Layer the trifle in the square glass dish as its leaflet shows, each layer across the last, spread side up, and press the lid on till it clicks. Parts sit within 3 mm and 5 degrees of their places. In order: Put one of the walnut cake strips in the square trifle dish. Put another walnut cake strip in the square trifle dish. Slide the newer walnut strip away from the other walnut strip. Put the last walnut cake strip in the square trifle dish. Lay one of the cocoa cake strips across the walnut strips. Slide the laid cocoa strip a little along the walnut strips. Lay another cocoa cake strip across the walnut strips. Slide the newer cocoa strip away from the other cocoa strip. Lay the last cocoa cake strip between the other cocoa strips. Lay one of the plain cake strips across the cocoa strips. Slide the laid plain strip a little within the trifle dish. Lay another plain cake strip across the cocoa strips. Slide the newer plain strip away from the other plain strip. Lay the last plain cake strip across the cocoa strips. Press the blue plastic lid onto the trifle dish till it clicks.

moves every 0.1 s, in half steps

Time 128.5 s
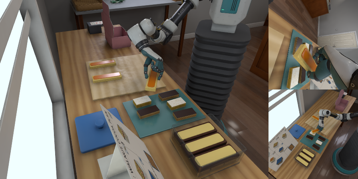C537 R522627443489582444598499480029t514516624i515576626m506544568r490542560l479540555e542611534

R502498496 B529483571
Rt501504499 B530483576
B531482578
B531482577
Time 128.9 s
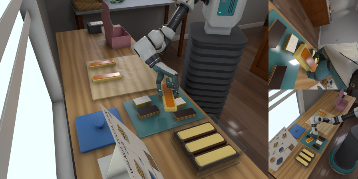C537 R537628410502582443600499502029t515517624i515576626m506544568r490542560l479540555e536611504

B531483575
B528484569
B525485563
B522487556
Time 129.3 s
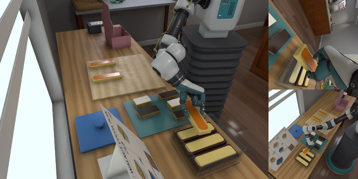C537 R558628382514583445597499523029t515517624i515576626m506544568r490542560l479540555e537611474

B519489546
B514492534
B509494523
B503497510
